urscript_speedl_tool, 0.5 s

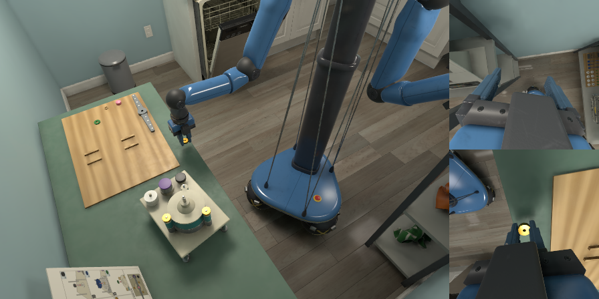R -199 889 778, 0 100 0, -86 0 -52, 23. L 726 692 534, 23 88 -41, -96 15 -22, 94. Base. Camera 930, -3 78 63, 100 4 0

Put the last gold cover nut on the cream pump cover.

speedl(in_tool([0.220, -0.073, -0.085, 0.00, 0.01, -0.73]), a=5) # right
rq_move(219) # right
speedl(in_tool([0.000, 0.000, 0.000, 0.00, 0.00, 0.00]), a=5) # left
rq_move(0) # left
set_base([0.000, 0.000, 0.000])
